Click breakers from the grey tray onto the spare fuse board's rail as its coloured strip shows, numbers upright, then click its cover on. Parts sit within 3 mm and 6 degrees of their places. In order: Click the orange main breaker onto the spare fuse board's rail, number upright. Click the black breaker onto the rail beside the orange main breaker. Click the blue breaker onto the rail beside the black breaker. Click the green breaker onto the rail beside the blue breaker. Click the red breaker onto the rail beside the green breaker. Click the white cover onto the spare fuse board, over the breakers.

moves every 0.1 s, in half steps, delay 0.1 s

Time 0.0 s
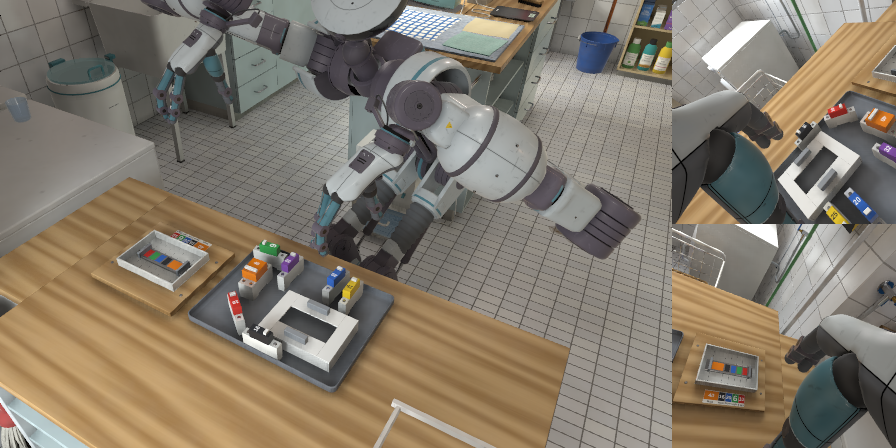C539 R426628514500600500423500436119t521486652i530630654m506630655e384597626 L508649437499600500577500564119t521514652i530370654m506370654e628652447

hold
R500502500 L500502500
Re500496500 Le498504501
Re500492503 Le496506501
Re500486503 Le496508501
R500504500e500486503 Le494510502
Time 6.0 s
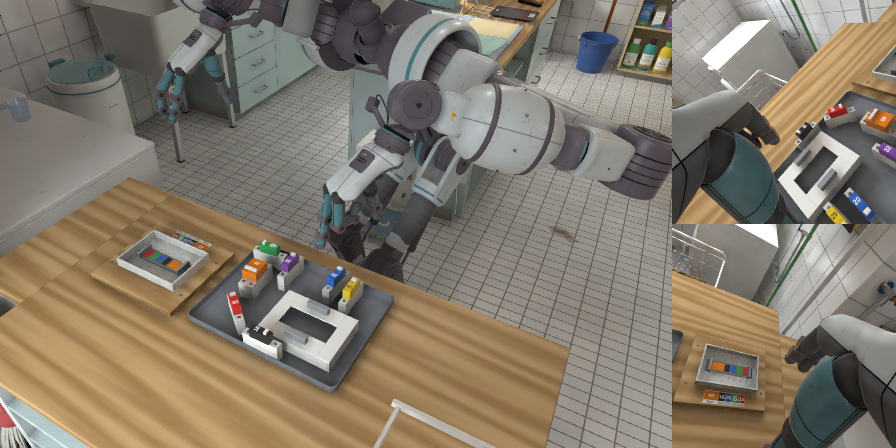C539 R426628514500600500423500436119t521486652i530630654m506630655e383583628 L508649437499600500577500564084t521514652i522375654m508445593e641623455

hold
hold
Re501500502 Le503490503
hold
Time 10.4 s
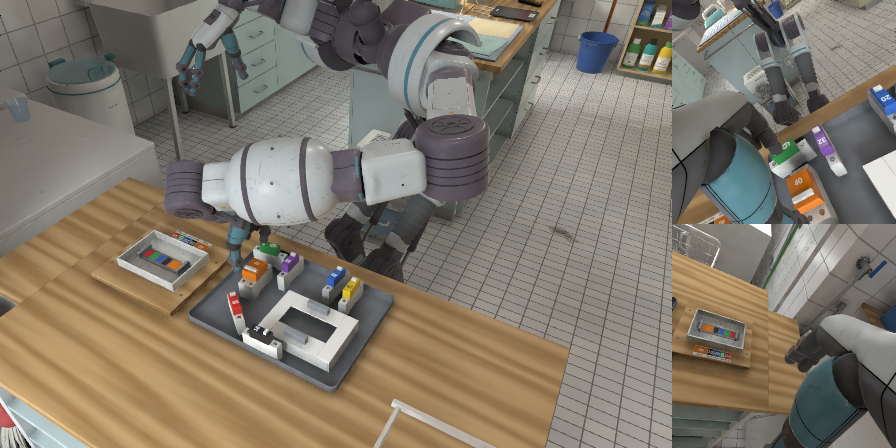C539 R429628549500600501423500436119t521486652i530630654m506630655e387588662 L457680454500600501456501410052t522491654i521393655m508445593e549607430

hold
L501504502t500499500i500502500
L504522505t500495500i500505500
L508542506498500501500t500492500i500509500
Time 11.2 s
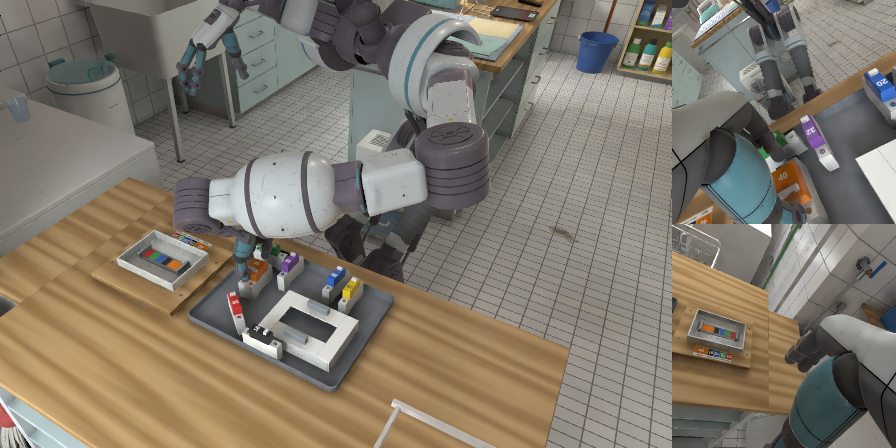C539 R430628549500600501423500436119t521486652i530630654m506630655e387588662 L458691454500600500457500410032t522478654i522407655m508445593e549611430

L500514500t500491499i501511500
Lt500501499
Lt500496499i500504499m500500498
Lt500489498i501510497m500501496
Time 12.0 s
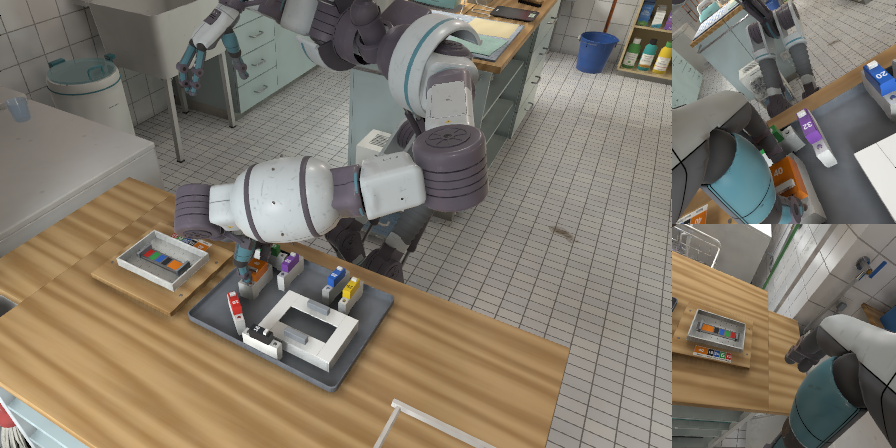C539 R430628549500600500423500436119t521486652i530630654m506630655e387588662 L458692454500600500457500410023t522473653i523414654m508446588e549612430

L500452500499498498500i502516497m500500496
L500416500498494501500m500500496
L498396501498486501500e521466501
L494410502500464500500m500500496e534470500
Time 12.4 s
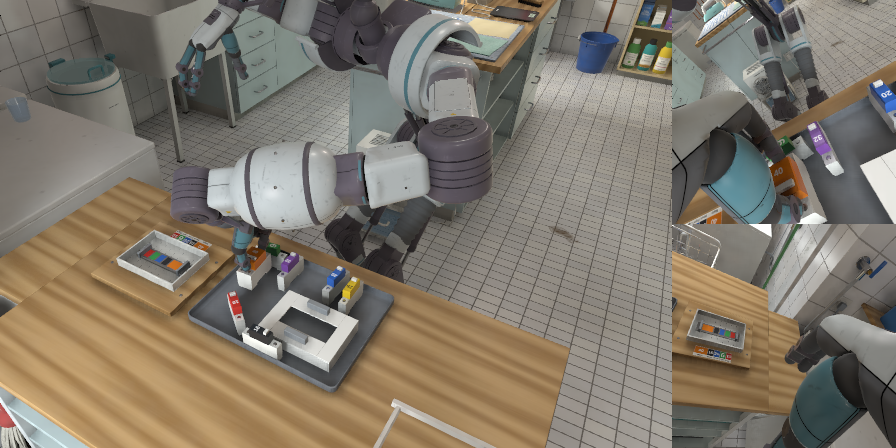C539 R429628549500600501423500436119t521486652i530630654m506630655e387588662 L458678454499600499461499408023t521473653i522414655m508446583e552606430

L488442505502442499500e543482498
L480466504502428499500
L471478506500426500500t502484497m500499498
L465490508500426500500
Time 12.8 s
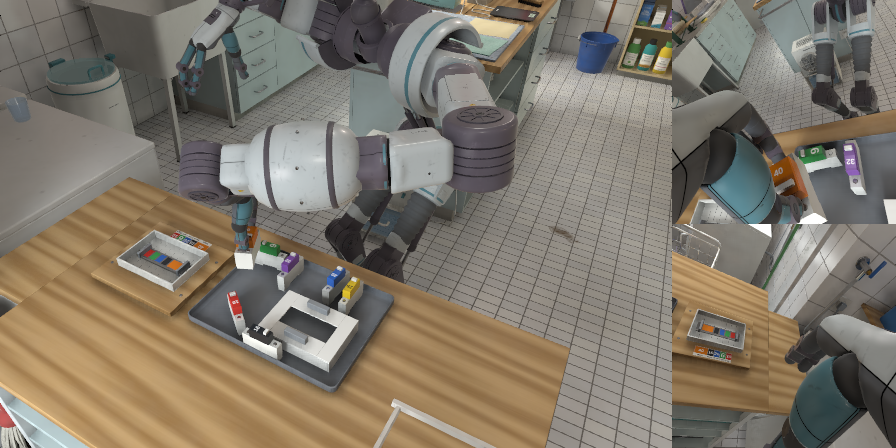C539 R430628549500600501423500436119t521486652i530630654m506630655e387588662 L455669455501600499500499400023t521473653i522414655m508446580e558603430

L462494511500426503500
L461498509500424503500
L462500511500426503500
L462502511500426503500e529482504
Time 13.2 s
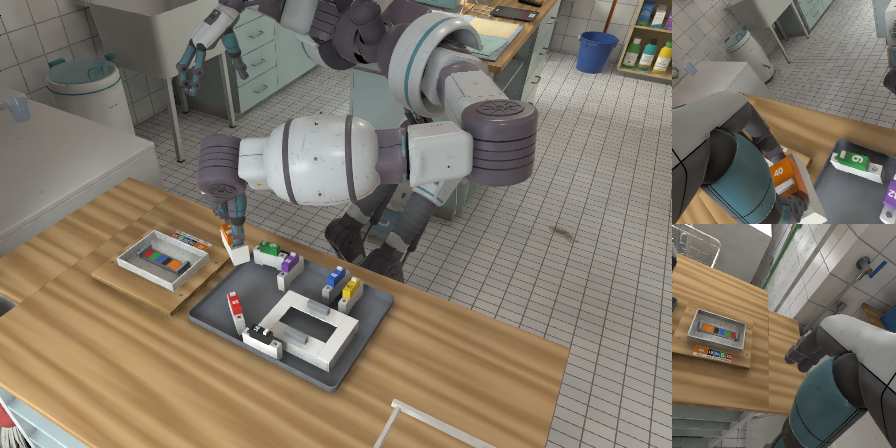C539 R430628549500600501423500436119t521486652i530630654m506630655e387588662 L446668457502600499556498417024t522473653i522414655m508445579e567599430

L461502509500426503500e525478505
L462500511500426503500
L462498511500428503500
L465498511500434503500
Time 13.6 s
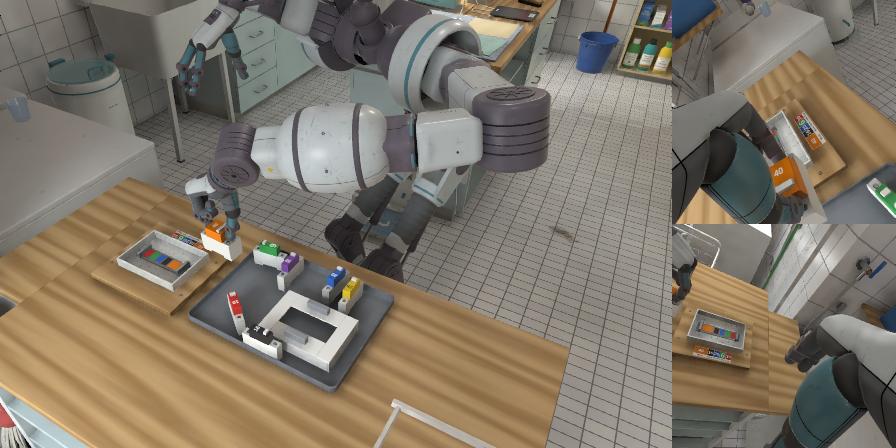C539 R430628549500600500423500436119t521486652i530630654m506630655e387588662 L438668459502600500590498457024t522473653i522414655m508445579e569591432

L466500510498440501500
L470500507497444503500e465418527
L470500507497446503500e461422528
L472500507498446501500e463456518
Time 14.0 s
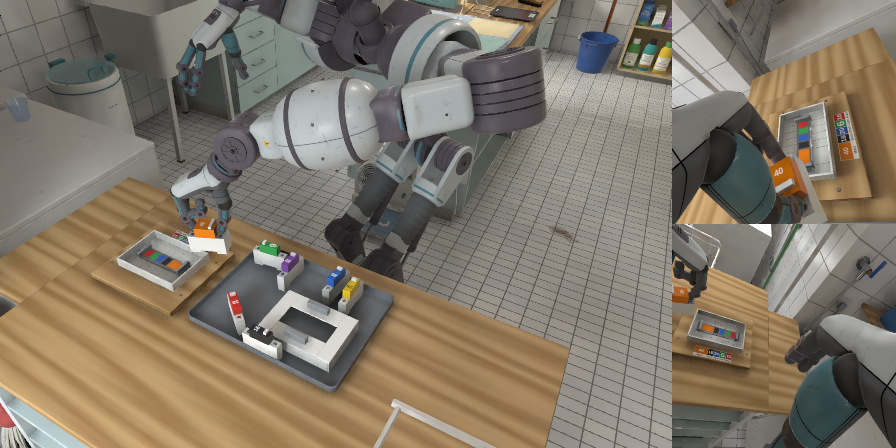C539 R430628549500600501423500436119t521486652i530630654m506630655e387588662 L432668461501600501600499497024t522473653i522414655m508445579e563577436

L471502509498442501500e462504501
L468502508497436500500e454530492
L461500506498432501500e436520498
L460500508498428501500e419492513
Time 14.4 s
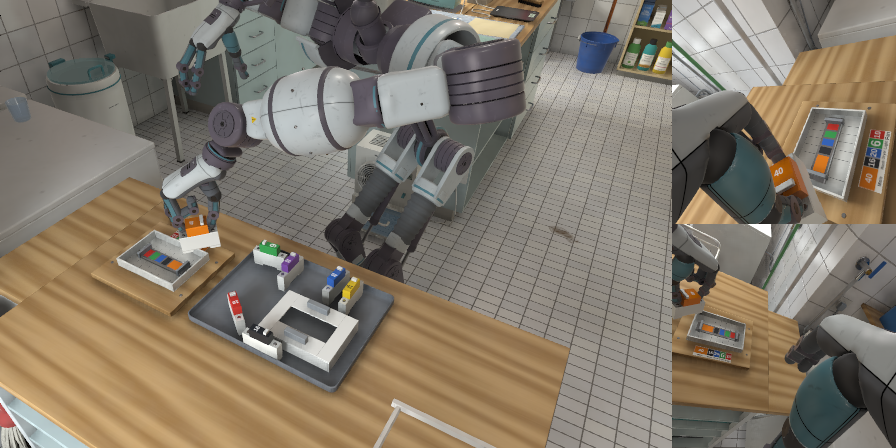C539 R430628549500600501423500436119t521486652i530630654m506630655e387589662 L425669462501600502592498540024t522473653i522414655m508445579e554579436

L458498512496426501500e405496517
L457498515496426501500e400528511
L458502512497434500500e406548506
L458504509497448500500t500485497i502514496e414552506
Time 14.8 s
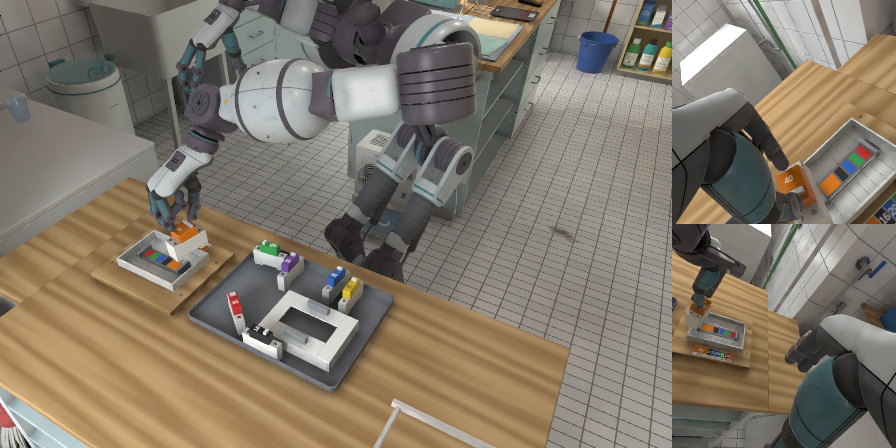C539 R430628550500600500423500436119t521486652i530630654m506630655e387589662 L417668465500600502560499580004t523460651i524428652m508445579e535583438

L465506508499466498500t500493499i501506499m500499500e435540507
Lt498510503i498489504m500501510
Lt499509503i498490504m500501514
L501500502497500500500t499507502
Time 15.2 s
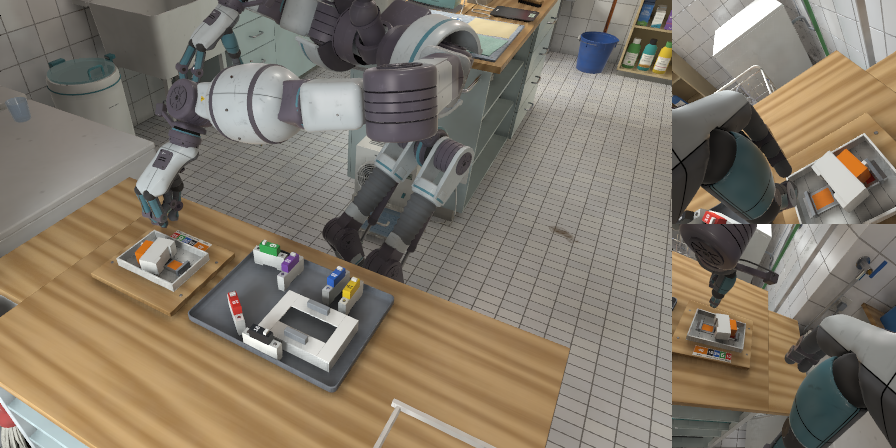C539 R429628549500600501423500436119t521486652i530630654m506630655e387589662 L412669466500600502548499588008t522463652i524423654m509446587e527588439

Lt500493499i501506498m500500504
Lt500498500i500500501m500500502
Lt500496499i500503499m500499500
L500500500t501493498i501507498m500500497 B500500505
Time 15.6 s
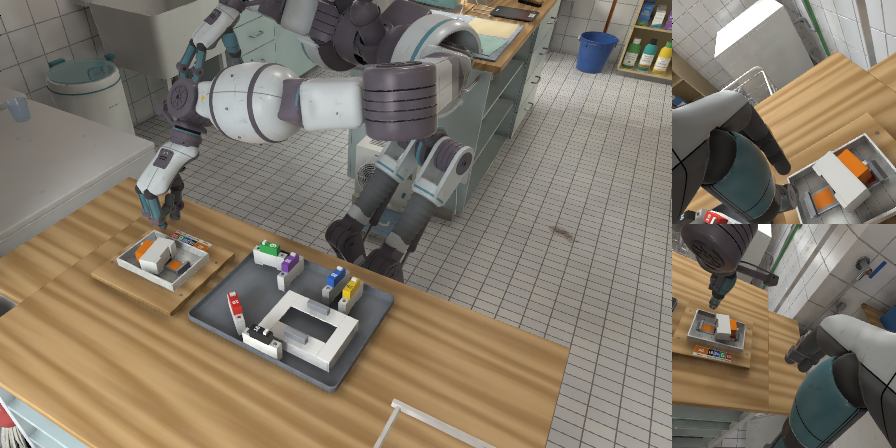C539 R430628549500600500423500436119t521486652i530630654m506630655e387589662 L412669466500600501547499588005t522460652i524424655m509446592e527588439

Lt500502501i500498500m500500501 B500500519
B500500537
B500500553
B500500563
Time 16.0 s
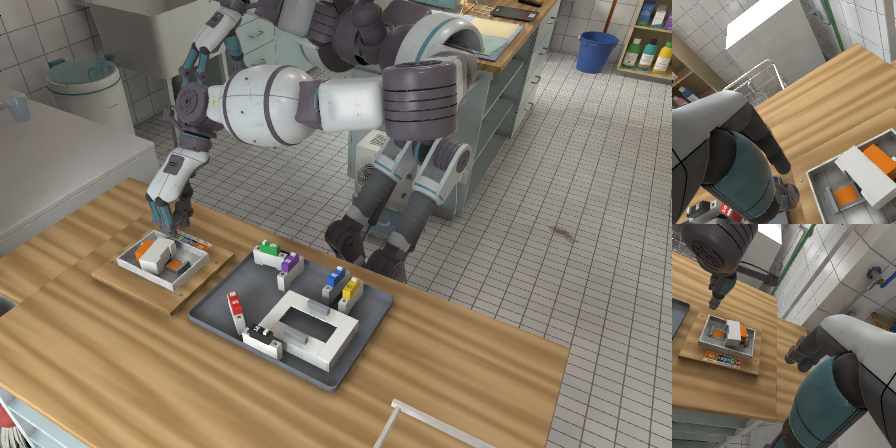C539 R433628542500600500428500431119t521486652i530630654m506630655e384589654 L422668457500600500541500591006t522461653i524423654m509446593e535587439

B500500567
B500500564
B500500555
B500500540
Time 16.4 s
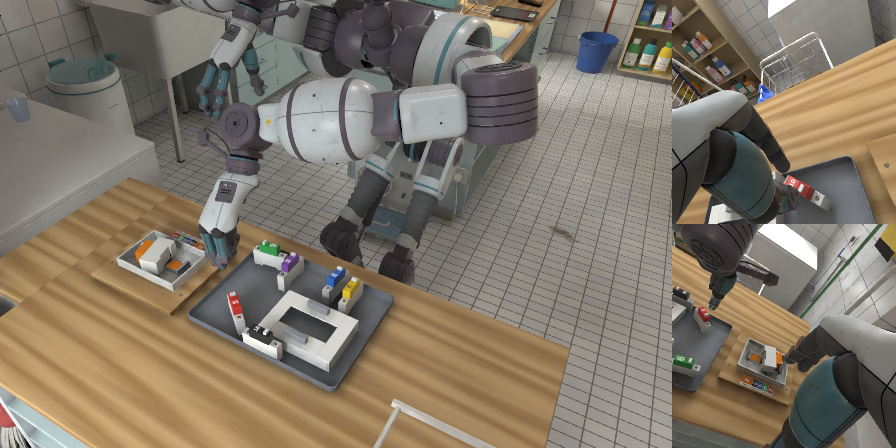C539 R449628519500600501443500418119t521486652i530630654m506630655e376588616 L455669434500600501522499598008t522462653i524422655m509446593e572588440

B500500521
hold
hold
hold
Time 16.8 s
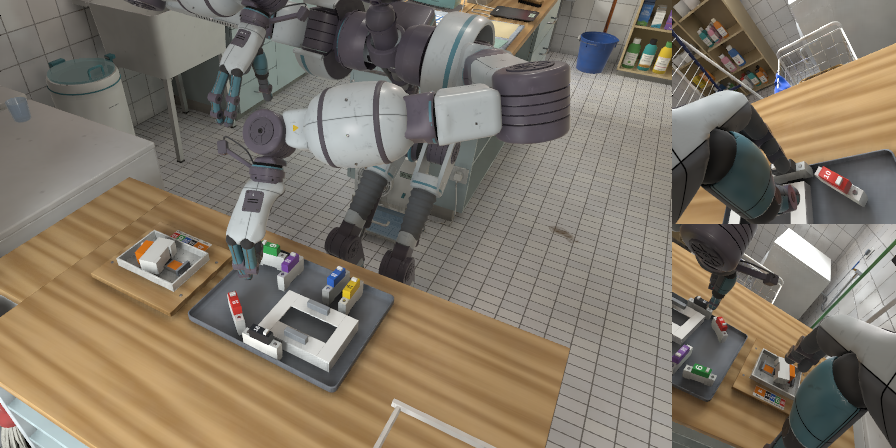C539 R452628516500600501446500416119t521486652i530630654m506630655e376588610 L461669431500600501518499598008t522462653i524422655m509446593e578588441

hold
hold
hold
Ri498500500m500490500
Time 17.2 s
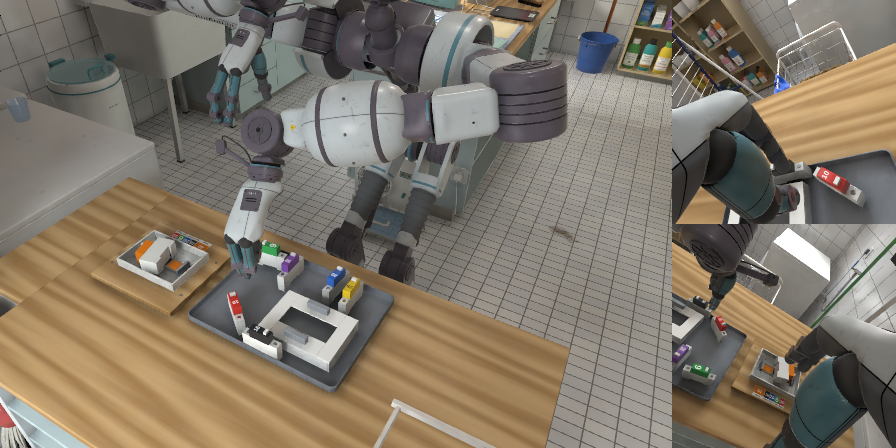C539 R452628515500600501446500416119t521486652i530630654m506630655e376589610 L461669431500600501518499598008t522462653i524422655m509446593e578588441

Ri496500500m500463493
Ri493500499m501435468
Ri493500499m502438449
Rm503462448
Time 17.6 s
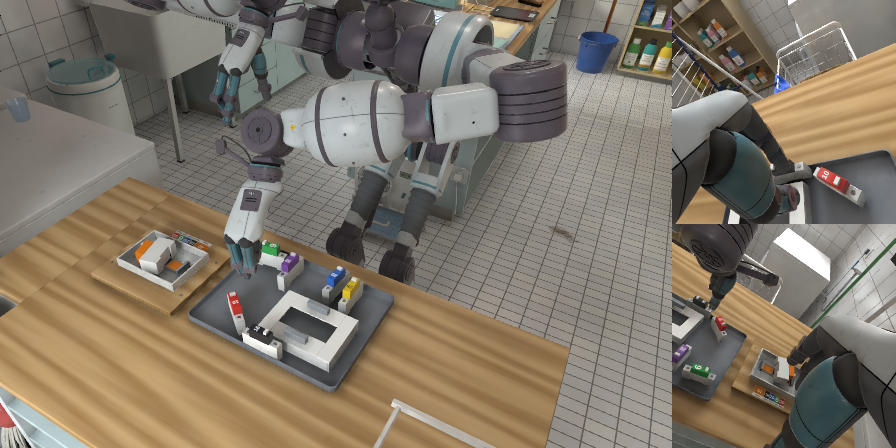C539 R452628516500600500446500416091t521486652i523629653m506567626e376589610 L461669431500600501518499598008t522462653i524422655m509446593e578587441

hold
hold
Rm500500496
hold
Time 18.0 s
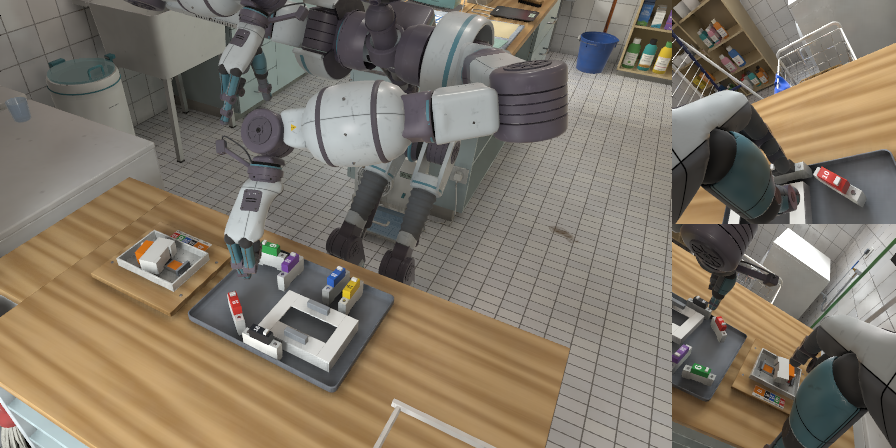C539 R452628516500600500446500416085t521486652i521629653m508555593e376589610 L461669431500600501518499598008t522462653i524422655m509446593e578587441

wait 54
R482510491497498497500t500503501i500490502 L520498493t500504500i499496500
R463520481495496491500t500507501i500486502 L544494487t500508500i499493500
R439532470490494485500t500510501i500485501 L572490477t500510500i499490500
R424542462486492480500t500511500i500488500 L588486471t500511500i499489500e598504505
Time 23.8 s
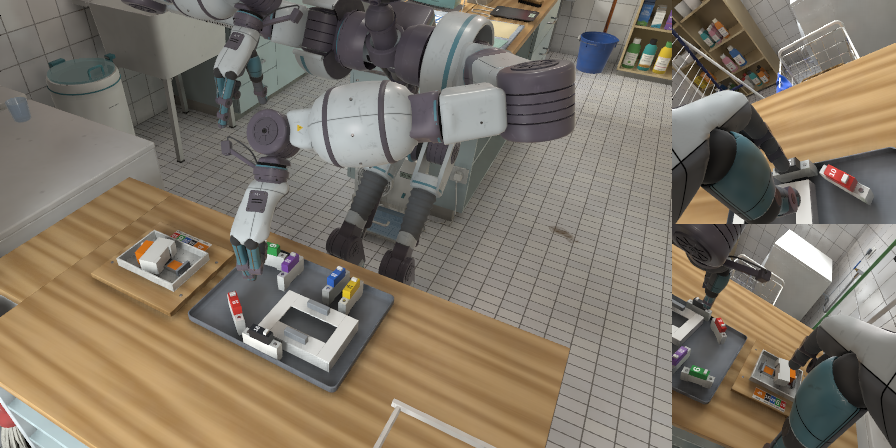C539 R447631513504600499448501415075t522491653i521618655m508555593e374596617 L467668429500600501518499598015t521467653i523417655m509446593e586587441

R413548458485492476500t500510500i500489500 L598486468t500512500i499488500e609510509
R410548455485490476500t500510500i500489500 L600488466t500512500i499488500e608510514
R408550455485490476500t500511500i500489500 L601488465t500512500i499489500e608510520
R408552455484490474500t500512500i500495500 L601486465t500512500i499489500e609516524
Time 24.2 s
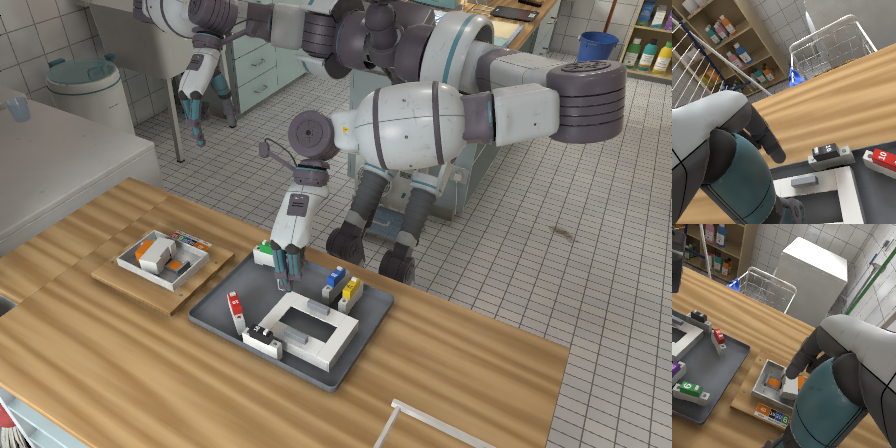C539 R430640503521597490454501411055t522504653i521604654m508555593e374610633 L487665422499600500518500598036t521481653i522403655m509446593e609589444

R409552453485492473500t500512500i500495500 L602488467t500512500i500489500
R409550453485492473500t500505500i500499500 L602486467t500512500i500489500
R409550453485490473500t500509500i501487499m500500498e502526512 L601486465t500508500
R409552453487490475500t500499500i500499500m501500500e499524496 L601488465
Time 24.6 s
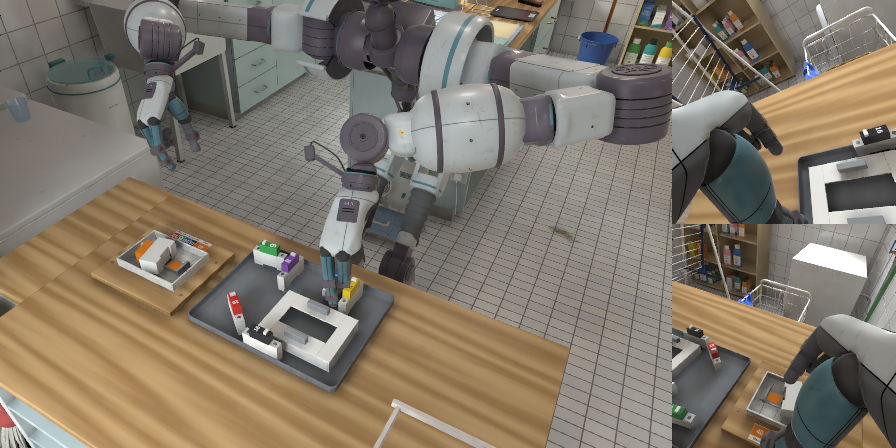C539 R412650493540590484461501408041t522515653i521598654m508555593e375617639 L508662415499600500518500598057t521495653i521389655m509446593e631593451

R409554451488492473500t500502500i500499500e496526483 L601488468
R412558451488492473500t500504500i500498500m500500501 L600488466
R419566453488492473500t501521497i502481497m500500497 L601486465e586536550
R430576457490492475500t500501500i500501500m499500500 L601488465e578544550
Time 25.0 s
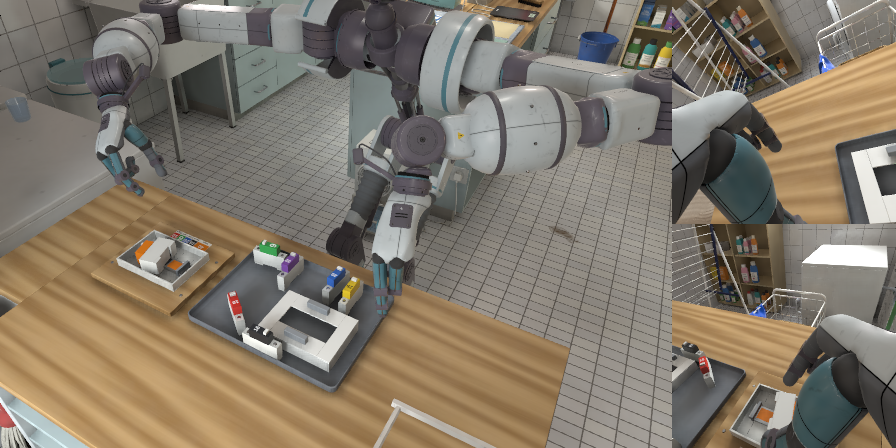C539 R395661483558579481468500405034t522519653i522593654m509555593e373624632 L530659408500600500518500598061t521497653i521387655m509446593e651599461

R445582460492492478500t500497501 L601486465
R459582464493494482500t499491501m500500502 L600486466
R478572474e499534462 L598488468
R489550483 L592488470
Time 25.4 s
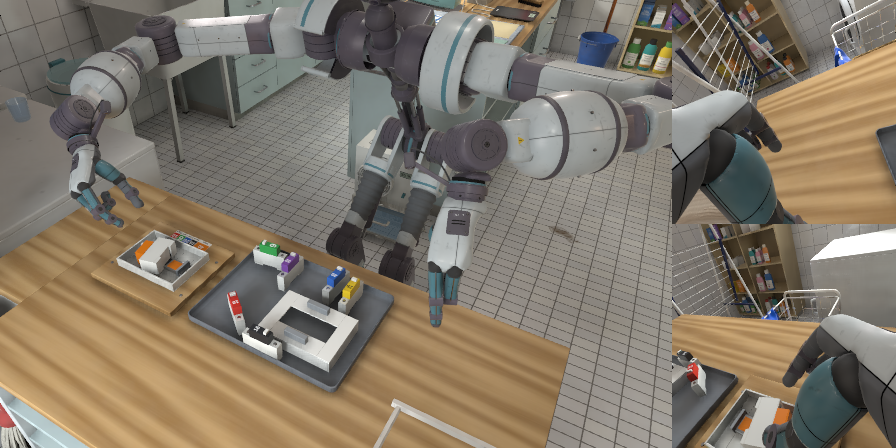C539 R385678475570568481473500404034t521521653i522595654m508555593e373634622 L551657401500600500518500598061t521497653i521387655m509446593e665608472

R495520494 L575490477
R500508500 L551492483
L525496490
hold
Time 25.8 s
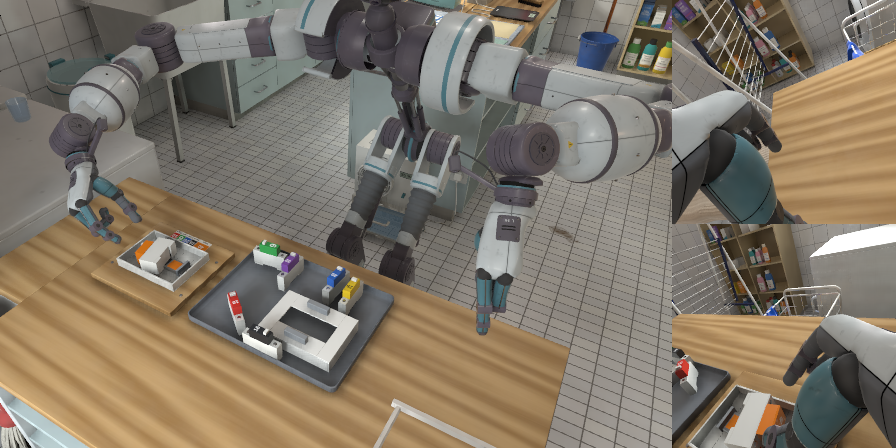C539 R384682474570568480473500404034t521521653i522596654m509555593e373635621 L565655397499600500518500598061t521497653i521387655m509446593e671613478

R499500498
L498500501
hold
hold
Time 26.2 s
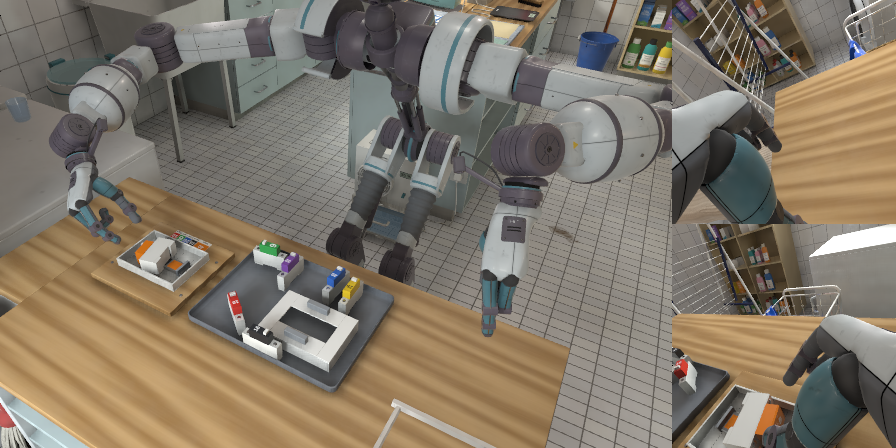C539 R384682474570569480473500404034t521521653i522596654m509555593e373635621 L565655396500600500518500598061t521497653i521387655m509446593e671612478

hold
hold
R500498500
hold
hold
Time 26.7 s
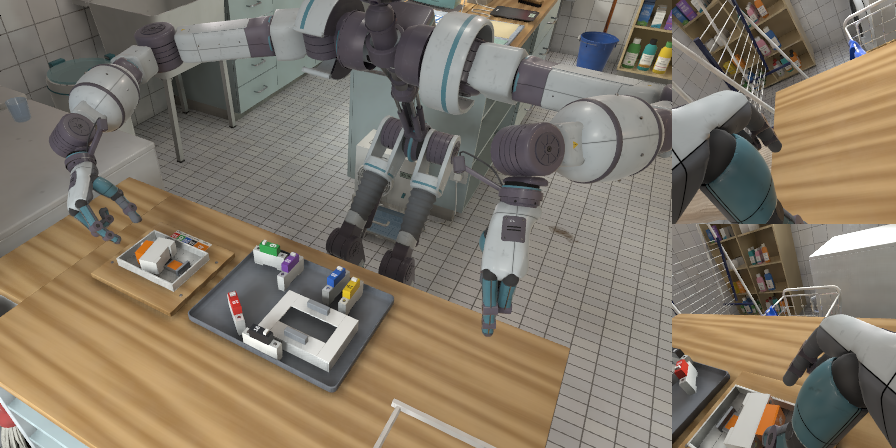C539 R384682474570569480473500404034t521521653i522596654m509555593e373635621 L565655396500600500518500598061t521497653i521387655m509446593e671612478

hold
R503516500
R510532499500498497500
R517542496
R520542493
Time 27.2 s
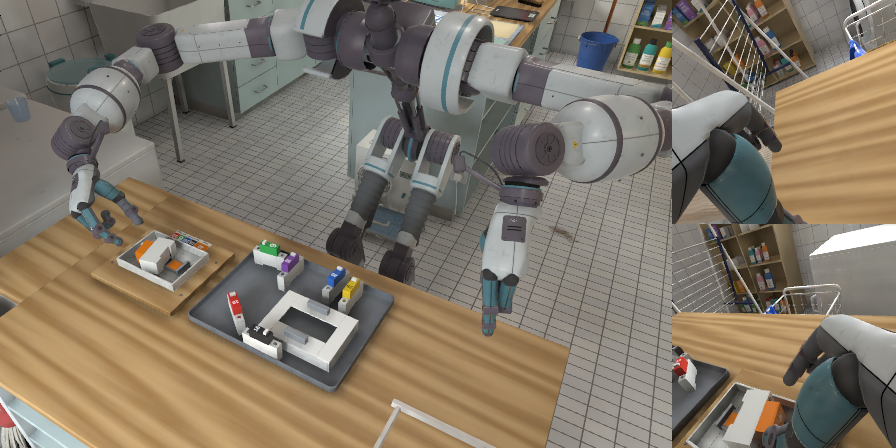C539 R385686474571568481474500404034t521521653i522596654m509555593e373637621 L565655397500600500518500598061t521497653i521387655m509446593e671612478

R522538495
R522534495
R519524495
R515518496
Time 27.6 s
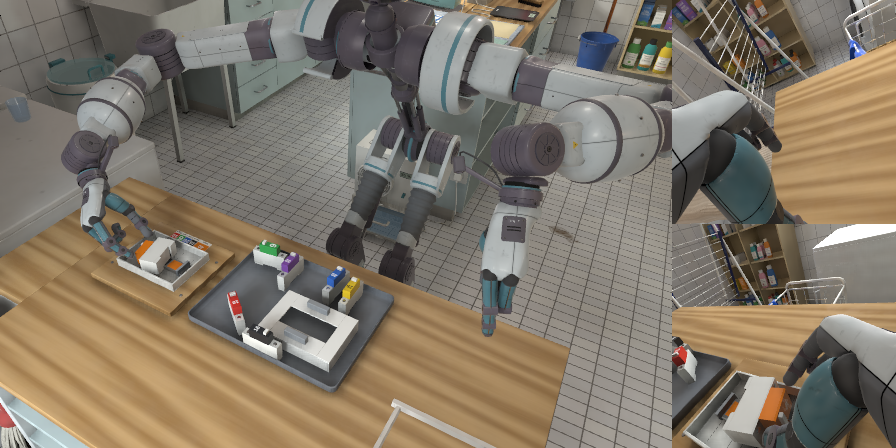C539 R390693472571568481474500404034t521521653i522596654m509555593e374640619 L565655397500600500518500598061t521497653i521387655m509446593e671612478

R512512498
R507508499
hold
hold
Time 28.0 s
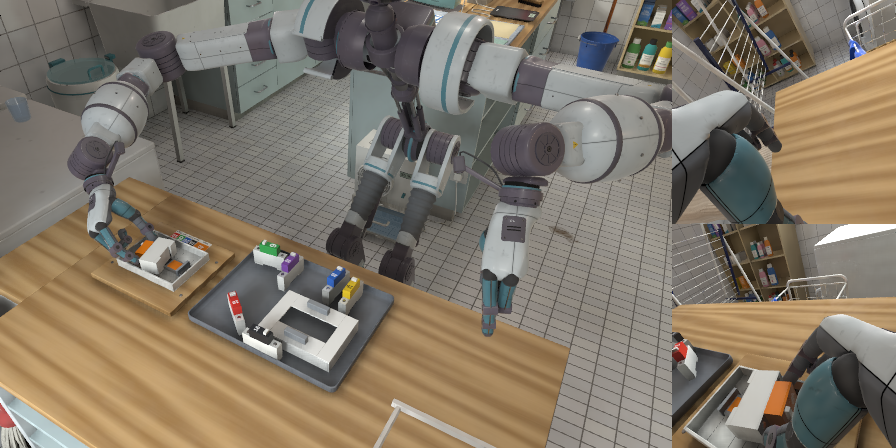C539 R392696472571568481474500404034t521521653i522596654m509555593e374641619 L565655397500600500518500598061t521497653i521387655m509446593e671612478

hold
hold
hold
R499502498
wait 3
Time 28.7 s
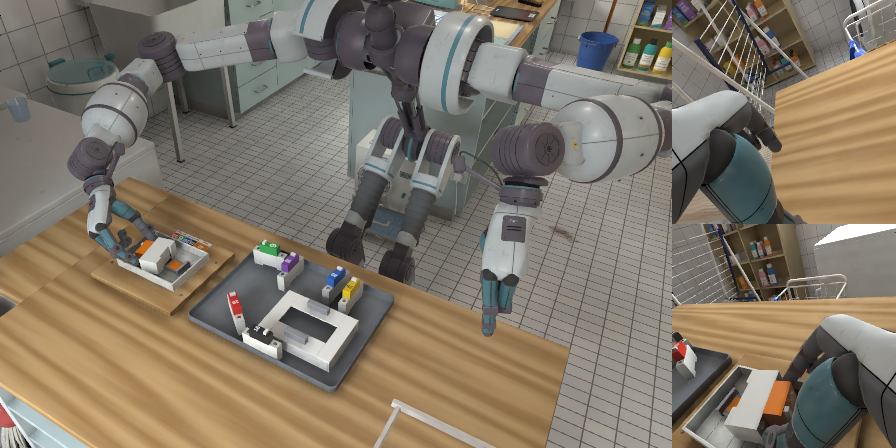C539 R392696472571568481474500404034t521521653i522596654m509555593e374641619 L565655397500600500518500598061t521497653i521387655m509446593e671612478

Rt500503500i500499500
Rt500506500i500495500
Rt500509500i500492500
Rt500511500i501490500
Rt500510500
Rt500500499i500499500
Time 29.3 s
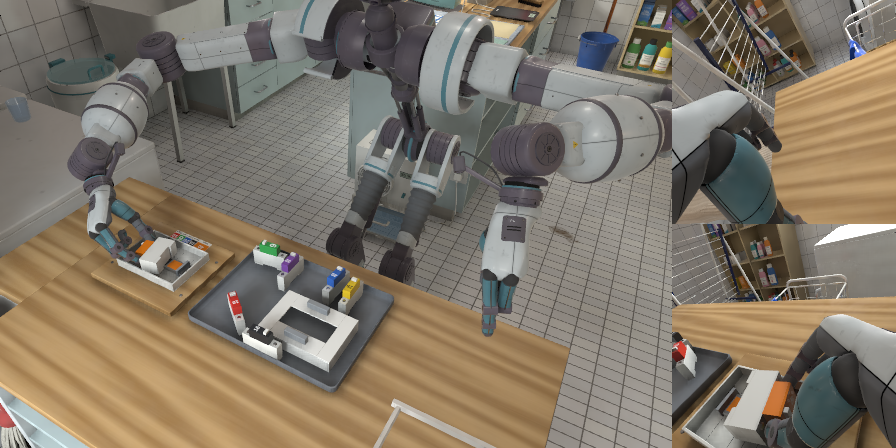C539 R392696472571568481474500404023t521529654i522590655m509555593e374641619 L565655397500600500518500598061t521497653i521387655m509446593e671612478

Rt501505498i501492498m500500497
Rt501511497i502486497m500499496
R500498500t501514497i502485497
R500490500t501516497i502485497m500500496
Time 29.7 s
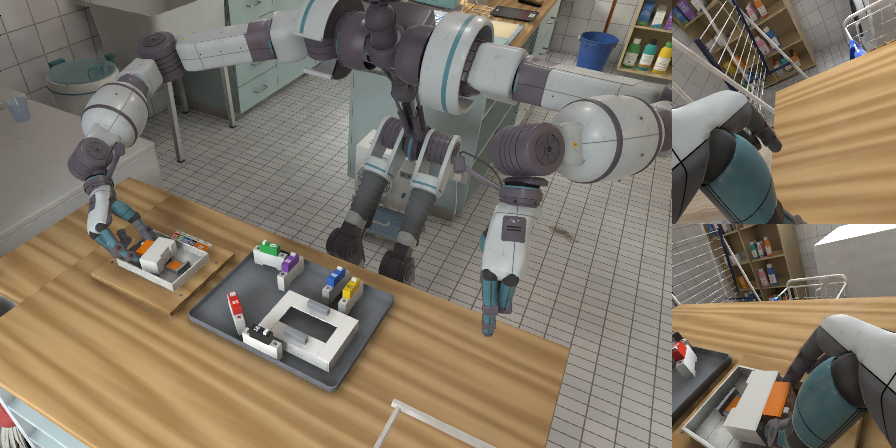C539 R392696472571568481474500404022t522528653i522588654m509554590e374641619 L565655396500600500518500598061t521497653i521387655m509446593e671612478

R500478500498500501500m500500496e497482503
R500462500499502506500m500500496
R500452500502502512500m500500496
R504454502507502520500
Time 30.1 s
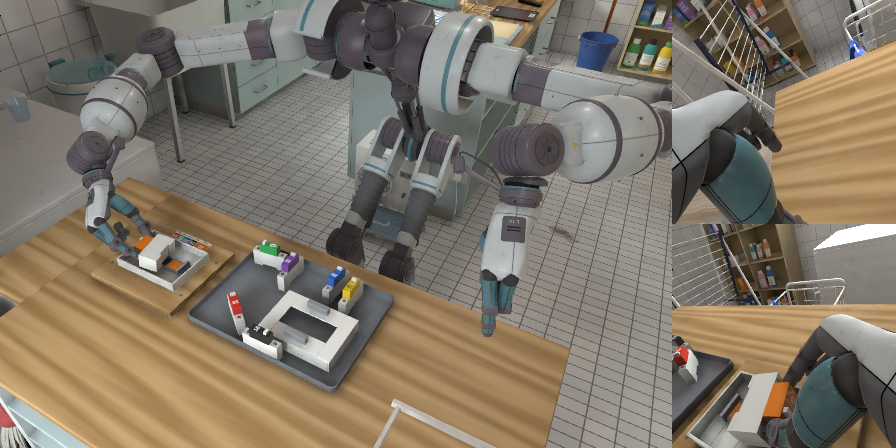C539 R392690472568571480473499404022t520529653i522588654m509554585e373636620 L565655396500600500518500598061t521497653i521387655m509446593e671613478

R506462501510504531500t503515497m500500496
R509468498512506537500
R513470497512506537500m500500497
R516472494512506537500
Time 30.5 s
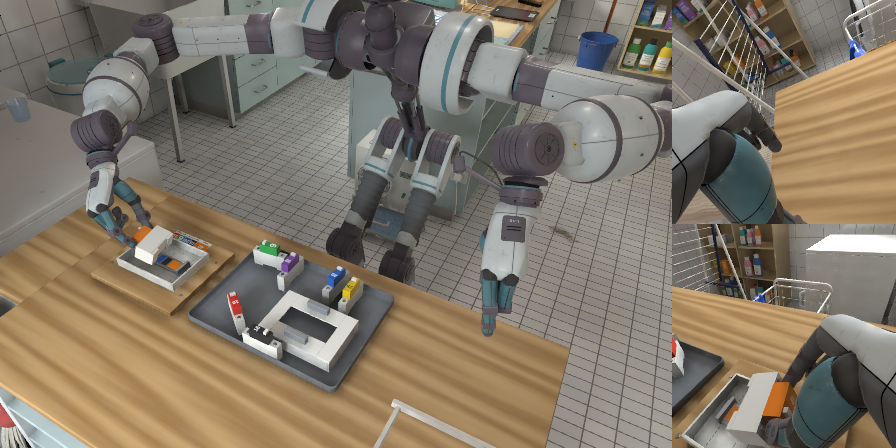C539 R392684472549586484469500405022t521529653i522588654m509554581e372626620 L565655396500600500518500598061t521497653i521387655m509446593e671612478

R518474493512504537500m500501498
R520476493514504538500e498462470
R525480492514506538500e499462467
R528484490514506538500e500466459
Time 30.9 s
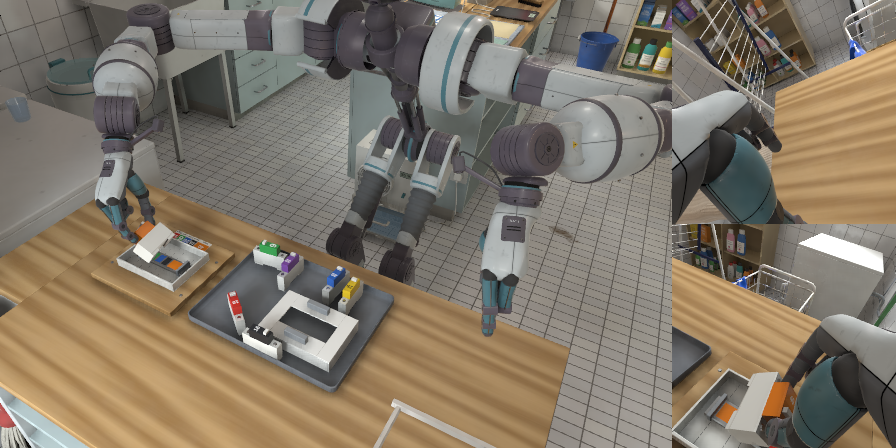C539 R395680471524597491465500406022t521529653i522588654m509555579e372618614 L565655397500600500518500598061t521497653i521387655m509446593e671613478

R531488490515506537500e502472446
R531492490515504537500e504476439
R531494490515504537500e506476435
R531500490517506536500e510474424
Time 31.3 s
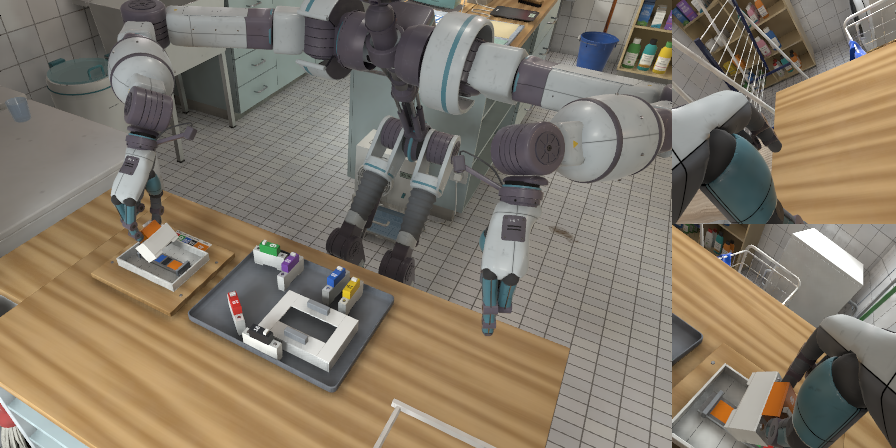C539 R400678469497600501462499408022t522529653i522588654m509555579e372613603 L565655397500600500518500598061t521497653i521387655m509446593e671612478

R532498489517506536500e513472419
R532500489517506536500e516472416
R532500489517504536500
R532500489518504537500
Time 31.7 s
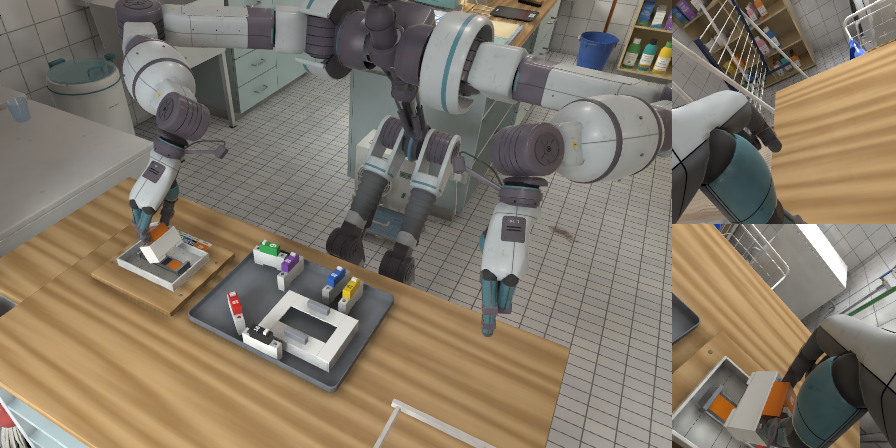C539 R405678467473595512458499409022t522529653i522588654m509555579e376607586 L565655396500600500518500598061t521497653i521387655m509446593e671612478

R532502489519506536500
R532502489519506536500e537472401
R529504488521506535500
R529502488520506533500
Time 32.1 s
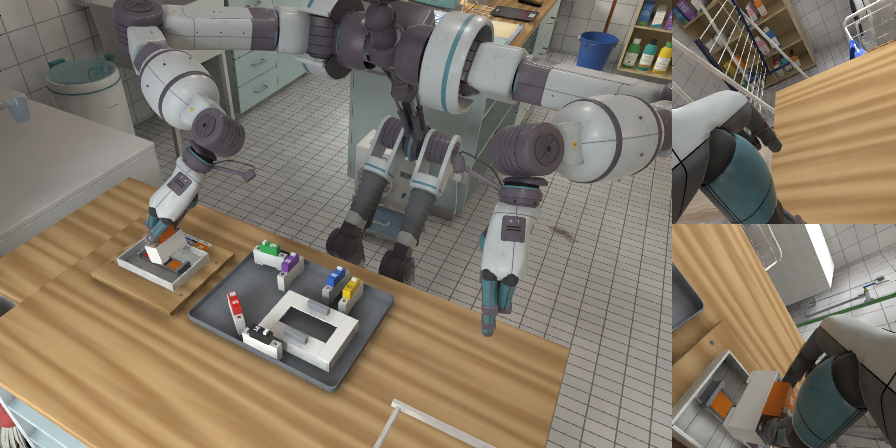C539 R410678466450583524454499411022t522529653i522588654m509555579e383603567 L565655396500600500518500598061t521497653i521387655m509446593e671612478

R528504490519506529500
R519502495513502518500
hold
R500500503501500502500
